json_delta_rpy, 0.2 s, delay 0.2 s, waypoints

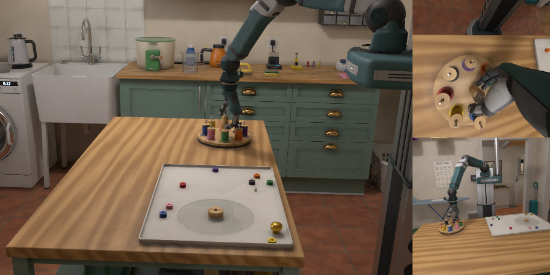R 555 -342 951, 43 -42 -80, -57 56 -61, 46, tips 15 16 125, 24 77 126, 6 77 125. Base. Camera 399 1516 1469, 12 -94 -31, -99 -13 2

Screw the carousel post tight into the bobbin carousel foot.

{"arm": {"position": {"x": 0.1, "y": 0.1, "z": -0.1}, "rotation": {"roll": 0.0, "pitch": 0.0, "yaw": -1.7}, "grip": 0.38, "thumb": {"thumb_x": 0.5, "thumb_y": 8.4, "thumb_z": -1.5}, "index": {"index_x": -1.2, "index_y": -9.7, "index_z": -0.9}, "middle": {"middle_x": 0.0, "middle_y": -5.5, "middle_z": -1.0}}, "base": {"forward": 0.1, "left": 0.0, "turn_left": 0.0}}
